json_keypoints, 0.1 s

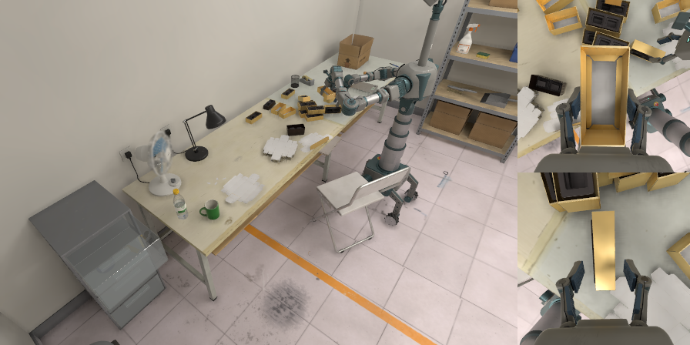R 541 74 838, 24 25 -94, 72 -70 -1, 66. L 501 323 1049, 37 -18 -91, -43 -90 0, 65. Base. Camera -630 2175 2148, 53 -52 -66, -72 -69 -3
{"right": {"points": [512.3, 44.2, 950.7, 510.3, 104.4, 838.3, 571.7, 44.5, 837.9]}, "left": {"points": [456.5, 343.7, 1159.0, 482.4, 284.1, 1049.5, 519.2, 361.1, 1049.5]}, "base": [0.0, 0.0, 0.000]}

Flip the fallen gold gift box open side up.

{"right": {"points": [515.1, 47.1, 925.8, 513.4, 107.4, 813.6, 574.7, 47.4, 813.2]}, "left": {"points": [456.2, 343.7, 1158.8, 482.4, 284.6, 1049.3, 518.6, 360.4, 1049.3]}, "base": [-0.1, -0.1, 0.000]}
